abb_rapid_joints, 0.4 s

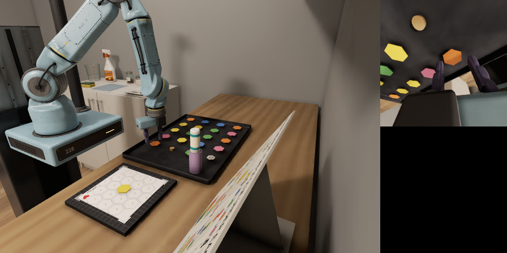R joints -39 40 -14 131 38 16 13, 398 179 818, 0 0 -100, -49 -87 0, 43. Torso joints 518. Base. Camera 883 -437 1184, -45 80 -39, 88 48 -2
MoveAbsJ [-39.5,39.8,-14.2,130.5,38.0,15.8,12.6], vmax, fine, tool0;
g_MoveTo 42.7;
Set_torso [517.8];
Set_base [0.0,0.0,0.0];

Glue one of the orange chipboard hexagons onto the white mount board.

MoveAbsJ [-37.5,41.6,-11.7,130.3,39.9,13.2,12.1], vmax, fine, tool0;
Set_base [0.0,-0.1,0.0];
